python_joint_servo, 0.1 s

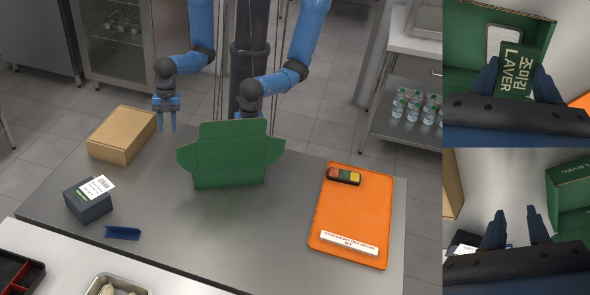R joints 22 -14 128 7 -101 -24, 374 -308 151, 26 2 -96, -7 100 0, 34. L joints -36 9 101 -1 -110 46, 407 -19 126, 0 1 -100, -18 98 1, 54. Torso joints 816. Base. Camera 1573 -119 1111, -75 1 -66, -2 100 3
right.servo_j([0.390, -0.240, 2.237, 0.121, -1.757, -0.418])
right.gripper.move(0.034)
left.servo_j([-0.629, 0.154, 1.760, -0.013, -1.920, 0.800])
left.gripper.move(0.054)
torso.move(0.816)
base.move(0.000, 0.000, 0.000)

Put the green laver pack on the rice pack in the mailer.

right.servo_j([0.388, -0.242, 2.240, 0.120, -1.756, -0.417])
left.servo_j([-0.665, 0.220, 1.677, -0.007, -1.897, 0.837])
left.gripper.move(0.052)
